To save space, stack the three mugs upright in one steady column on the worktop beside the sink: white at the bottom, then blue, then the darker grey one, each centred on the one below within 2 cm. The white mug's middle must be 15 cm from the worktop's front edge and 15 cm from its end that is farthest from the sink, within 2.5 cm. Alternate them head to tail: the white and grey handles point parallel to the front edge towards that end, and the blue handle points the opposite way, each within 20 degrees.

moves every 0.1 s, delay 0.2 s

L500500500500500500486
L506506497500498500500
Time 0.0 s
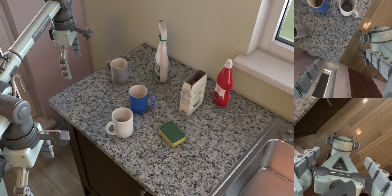C545 R437660343500600500492500400116e405622267 L437661451500600500492500400116e409620373

L516516493500495500500
L525525490500491500500
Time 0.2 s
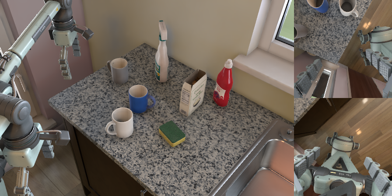C545 R437660343500600500492500400116e405622267 L438661451500600500493500400116e409620373

L530530488500488500500e520514488
L532532487500487500500e520515488
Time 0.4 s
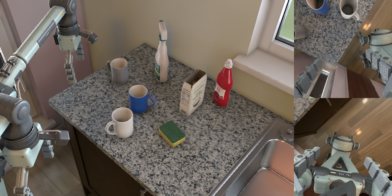C545 R437660343500600500492500400116e405622267 L442665449500600500498500400113e412622372

L532533486500486500500e515512490
L533533486500486499500e505504495
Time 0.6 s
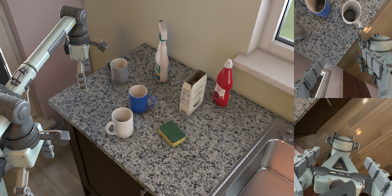C545 R437660343500600500492500400116e405622267 L449673446500600500508500400102e416625369

L533532486500486499500e503502498
L533530486500486499500e503501501
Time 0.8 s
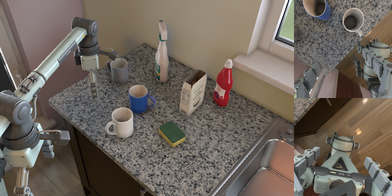C545 R437660343500600500492500400116e405622267 L457680443499600500519500402102e420628367

L535529485500486500500e504501504
L534523486500489499500e505501505
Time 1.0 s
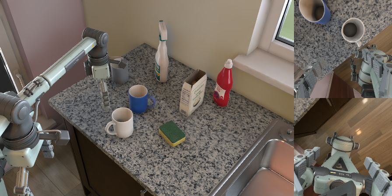C545 R437660343500600500493500400116e405622267 L464687440499600500530500405102e421629366

L530517487500492499500e505501506
L520509491500495499500e504502504
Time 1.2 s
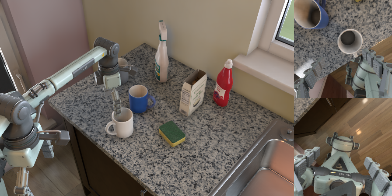C545 R437660343500600500492500400116e405622267 L472694436499600500540500408102e422629367

hold
L501499500
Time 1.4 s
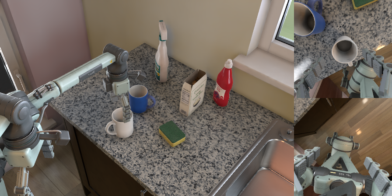C545 R437660343500600500492500400116e405621267 L478697434499600500545501411102e424629368

hold
hold
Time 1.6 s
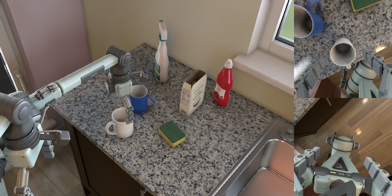C545 R437660343500600500492500400116e405622267 L479697433500600500545500411102e424630368

L500500500
L500502500
L499511501
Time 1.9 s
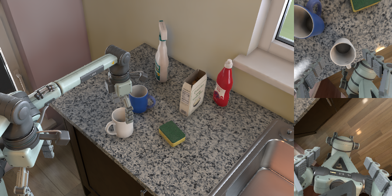C545 R437660343500600500492500400116e405622267 L479697433500600500545500411102e424630368

L499520501e501499503
L499528501e502499504
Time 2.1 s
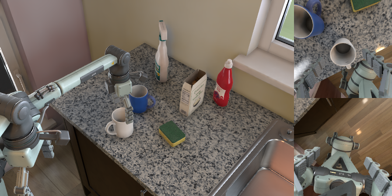C545 R437660343500600500492500400116e405622267 L479698433500600500545500411102e424630368

L499530501e505503502
L500526500
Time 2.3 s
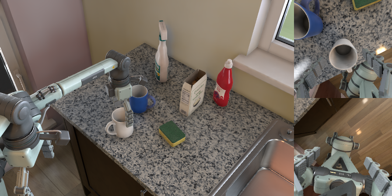C545 R437660343500600500493500400116e405622267 L479703434500600500545500411102e424630369

L500519500500500500460
L500511500500500500460
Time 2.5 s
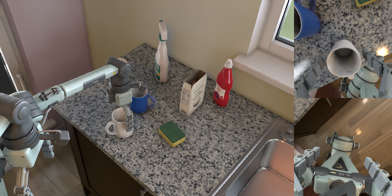C545 R437660343500600500492500400116e405622267 L478710434500600500545500411102e426630369

L499505500500500500460
hold
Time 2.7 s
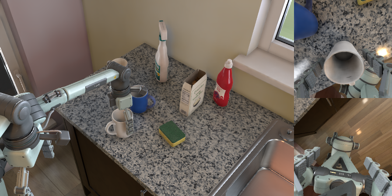C545 R437660343500600500492500400116e405622267 L478714434500600500545500411102e427632369

L500500500
L501500500500500500460
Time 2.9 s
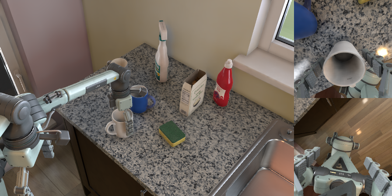C545 R437660343500600500492500400116e405622267 L478715434500600500545500411098e427632369

L501500500500500500460
L500500501500500500490
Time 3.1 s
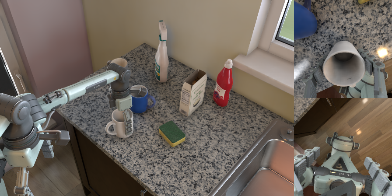C545 R437660343500600500492500400116e405622267 L478715434500600500545500411075e427632369

L500500500500500500490
L500500500500500500490
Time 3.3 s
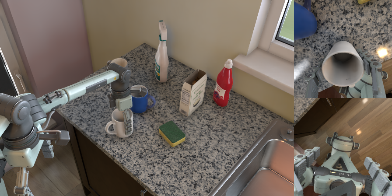C545 R437660343500600500492500400116e405622267 L478714434500600500545500411074e427632369

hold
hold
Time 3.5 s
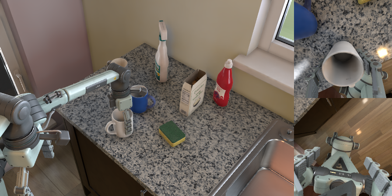C545 R437660343500600500492500400116e405622267 L478714434500600500545500411074e427632369

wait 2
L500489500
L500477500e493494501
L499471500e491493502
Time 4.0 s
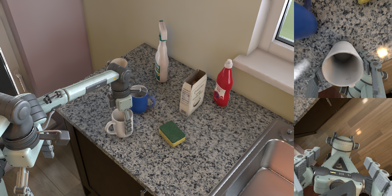C545 R437660343500600500492500400116e405622267 L478714434500600500545500411074e427632369

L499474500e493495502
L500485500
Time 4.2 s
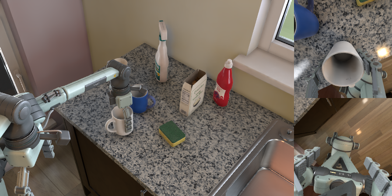C545 R438660343500600500492500400116e405622267 L479710434500600500545500411075e426631369

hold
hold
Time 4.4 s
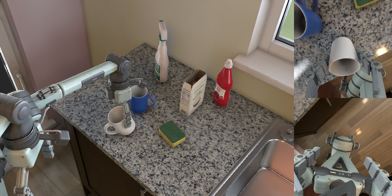C545 R437660343500600500492500400116e405622267 L478704434500600500545500411076e424630369

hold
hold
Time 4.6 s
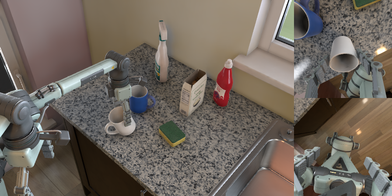C545 R437660343500600500492500400116e405622267 L478703434500600500545500411076e424629369

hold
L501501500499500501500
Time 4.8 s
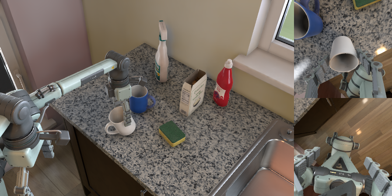C545 R437660343500600500492500400116e405622267 L478703434500600500545500411076e424629369

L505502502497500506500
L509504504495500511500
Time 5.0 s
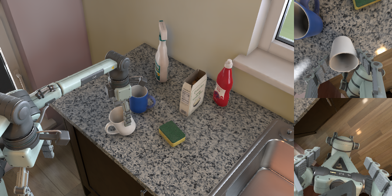C545 R437660343500600500492500400116e405622267 L478703434500600500545500411076e424629369

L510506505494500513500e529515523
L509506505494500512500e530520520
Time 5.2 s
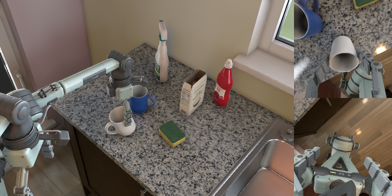C545 R437660342500600500492500400116e405622267 L479703434496600498545500411075e426630371

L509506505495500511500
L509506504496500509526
